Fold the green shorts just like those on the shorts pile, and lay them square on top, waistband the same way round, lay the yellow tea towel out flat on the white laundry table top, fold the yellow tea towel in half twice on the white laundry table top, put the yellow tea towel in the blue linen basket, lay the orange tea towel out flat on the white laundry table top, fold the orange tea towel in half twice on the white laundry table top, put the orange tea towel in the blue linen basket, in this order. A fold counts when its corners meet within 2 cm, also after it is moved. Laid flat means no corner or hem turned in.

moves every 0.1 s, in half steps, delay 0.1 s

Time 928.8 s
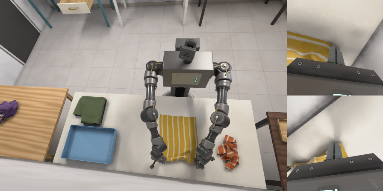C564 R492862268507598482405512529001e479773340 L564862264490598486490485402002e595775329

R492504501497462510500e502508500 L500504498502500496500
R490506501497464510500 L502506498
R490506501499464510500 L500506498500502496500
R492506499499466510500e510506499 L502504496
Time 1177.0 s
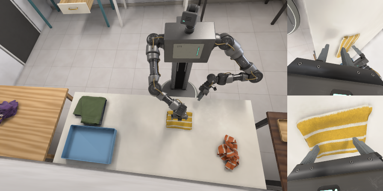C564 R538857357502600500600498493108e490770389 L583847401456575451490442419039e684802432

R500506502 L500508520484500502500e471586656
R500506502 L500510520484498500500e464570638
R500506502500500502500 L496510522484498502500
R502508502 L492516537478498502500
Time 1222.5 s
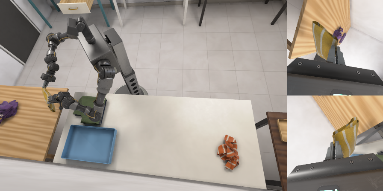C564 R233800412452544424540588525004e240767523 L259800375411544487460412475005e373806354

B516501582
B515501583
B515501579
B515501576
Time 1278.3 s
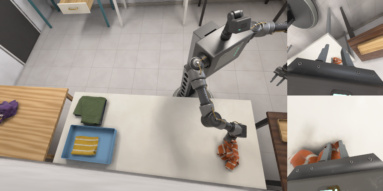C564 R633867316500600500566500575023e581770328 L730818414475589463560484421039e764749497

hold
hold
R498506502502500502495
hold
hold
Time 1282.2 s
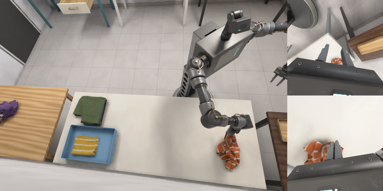C564 R631843324500600501565500576002e576751323 L730818413475589463560484421039e764749497

R512458477501474494500e502448496
R514448475501468494500
R515442472501464492500
R516444474501462492500
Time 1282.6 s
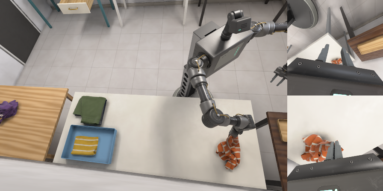C564 R634834319503600501549497587002e575741323 L730818413475589463560484421039e764749497

R516444474499464492500
R514448479499464494500
R514448482499464494500
R515448486501464494500
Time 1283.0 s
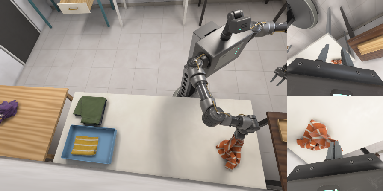C564 R637823314508600503523495597002e575733323 L730818413475589463560484421039e764749497

R515450488501464492500
R513452489501464492500
R511452491501462492500
R509454493499464494500e501466506
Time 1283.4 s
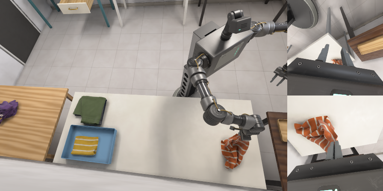C564 R640812312512599507497494600002e574727324 L730818413475589463560484421039e764749497

R510456497497464492500e499464506
R510456501497464490500
R508456503495466486500
R507458507494468484500
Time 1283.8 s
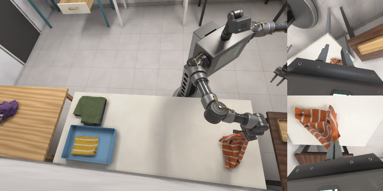C564 R642803311516598509471496596002e573721325 L730818413475589463560484421039e764749497

R507458509492466485500
R507460513493466487500
R510460519492466485500
R510460523492468485500
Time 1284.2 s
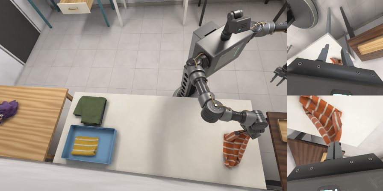C564 R644794313525596509448506585002e567716325 L729818413475589463560484421039e764749497

R506460523492468485500
R507460525492466485500
R507464527492466485500
R509464527492466485500
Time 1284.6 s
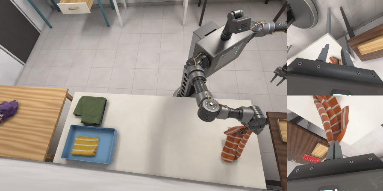C564 R646786319533594510431517570002e562714326 L730818413475589463560484421039e764749497

R509464529494468484500
R509466531494468484500
R509470529492466485500
R509470529492466485500
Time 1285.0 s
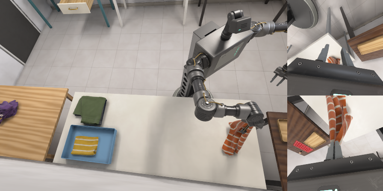C564 R647779325541590514419529551002e557712326 L730818413475589463560484421039e764749497

R509472529492468485500
R511472529492468485500
R511476525488470485500
R511476525484470483500
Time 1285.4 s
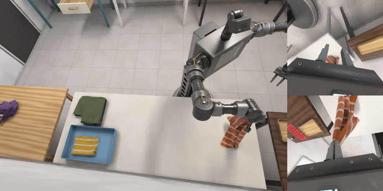C564 R650773331546587519413540528002e555711327 L730818413475589463560484421039e764749497

R509476527484472481500
R509478527484474479500
R511478527482474480500
R511478529482472482500
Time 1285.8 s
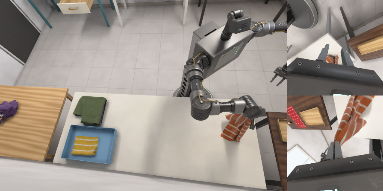C564 R652768336554582518416554505002e551711327 L730818413475589463560484421039e764749497

R511480529482472482500
R513482531482472482500
R511482531482474482500
R511482531484474481500e490498503
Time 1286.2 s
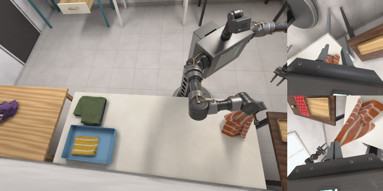C564 R654764343561577519425563481002e549712327 L730818413475589463560484421039e764749497

R511484531484472481500
R511486529482474482500
R511490525486478483500
R508494519491484489500
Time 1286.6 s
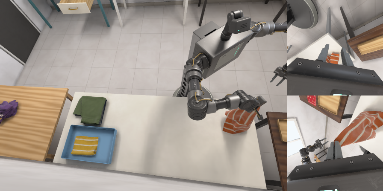C564 R657761349566571522440569460002e548712327 L730818413475589463560484421039e764749497

R503496510495492494500
hold
hold
hold
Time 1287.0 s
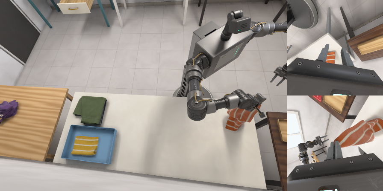C564 R657760351568570523444569454002e548712327 L730818413475589463560484421039e764749497

R500500500 B498500498
B492500493
B483500485
B473501476
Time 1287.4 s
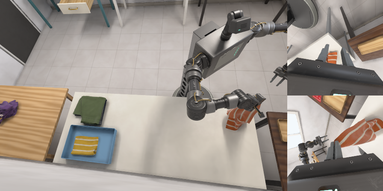C564 R655761351568570523443569456002e543712331 L728818413474589464559485420039e762749497

R491496507498500498500 B464501468
L492494505 B456501463
L496498502 B449502457
B444502451
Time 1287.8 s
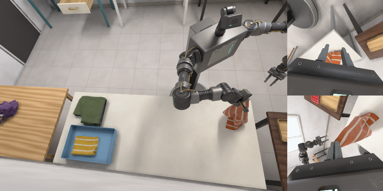C564 R634761362570570515439569461002e518713355 L713818416471590466550484415039e756749495

R500498502 L500500500 B439503447
B435503442
R496496504 B432504439
B430504439
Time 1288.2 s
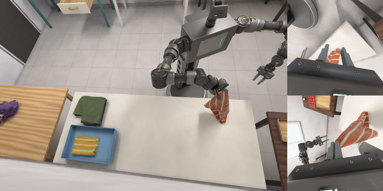C564 R603761382572570503434569472002e487713396 L690818422465589472535484408039e745749493

B430504439
B433504441
B435504444
B437503446
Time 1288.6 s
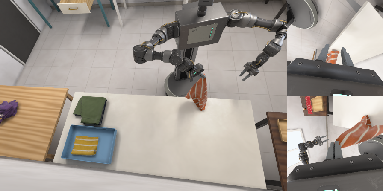C564 R573760411571569489430569484002e462713446 L666817434461589478517484403039e734749493

B443503451
R502500500 B449503455
B455502461
B464502470
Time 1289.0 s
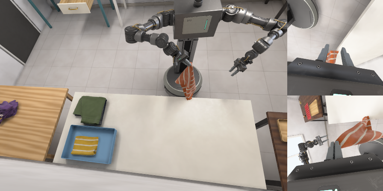C564 R553760438569569479428569495002e450713486 L649817447458589484502484401039e725749495

B472501476
R503502494 B481501484
R503502494 L504502498 B489501492
hold
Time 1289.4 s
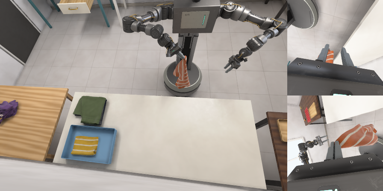C564 R547760451567570475428569499002e447713502 L642817454457589487496484401039e722749497

hold
hold
hold
hold
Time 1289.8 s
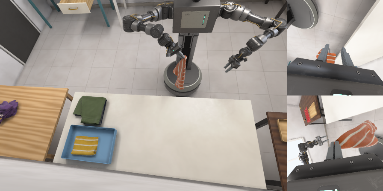C564 R547760450567570475428569500002e447713502 L643818453457589487496484401039e722749497

hold
hold
hold
hold
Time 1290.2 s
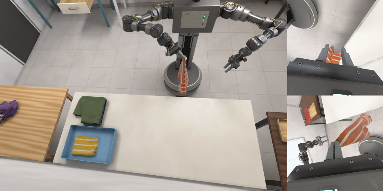C564 R547760451567570475428569500002e447713502 L642817454457589487496484401039e722749497

B500500500
hold
hold
hold
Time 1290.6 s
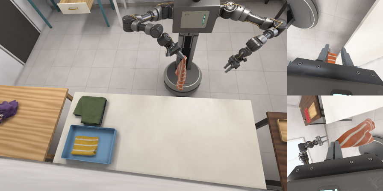C564 R547760451567570475428569500002e447713502 L642818453457589488496484401039e722749496

hold
hold
hold
hold
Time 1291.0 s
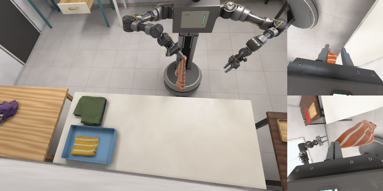C564 R547760451567570475428569500002e447713502 L642818453457589488496484401039e722749497

hold
hold
hold
hold
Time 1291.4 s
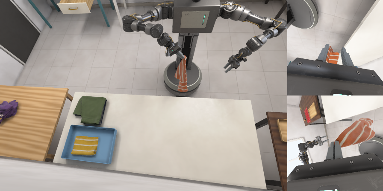C564 R547760451567570475428569500002e447713502 L642818453457589488496484401039e722749497

hold
hold
hold
hold
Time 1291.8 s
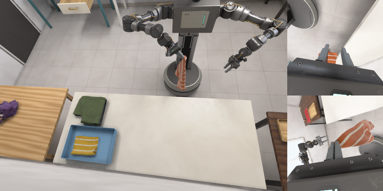C564 R547760451567570475428569500002e447713502 L642818453457589488496484401039e722749497

hold
hold
hold
hold
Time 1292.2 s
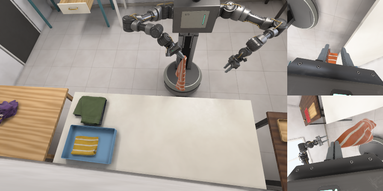C564 R547760451567570475428569500002e447713502 L642818453457589488496484401039e722749497

hold
hold
hold
hold
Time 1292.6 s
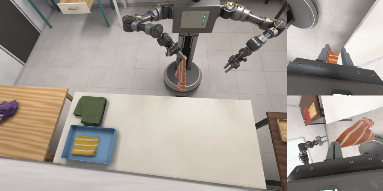C564 R547760451567570475428569500002e447713502 L642818453457589488496484401039e722749497

hold
hold
hold
hold
